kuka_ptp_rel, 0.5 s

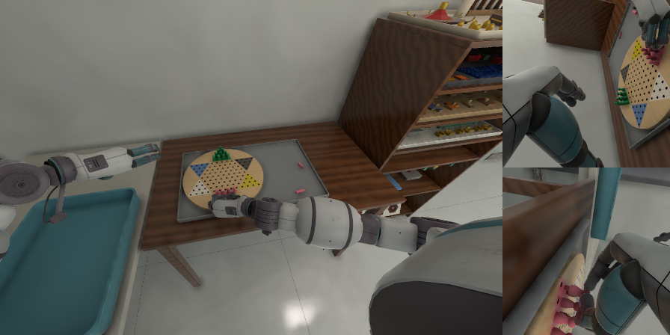R joints 34 49 -47 123 -6 -30 -23, 629 -123 63, 89 -13 -44, 16 99 2, 0, tips 26 43 133, 27 70 136, 9 56 79. L joints 63 52 -42 114 80 -40 -67, 730 112 266, 72 -24 -66, 12 97 -22, 119, tips 21 14 152, 30 -130 154, 6 -130 154. Torso joints 481. Base. Camera 187 -36 685, 62 -30 -72, -44 -90 0

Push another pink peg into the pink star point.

R: PTP_REL {A1 -0.45, A2 -0.28, A3 0.10, A4 -0.37, A5 -0.52, A6 0.37, A7 0.05}
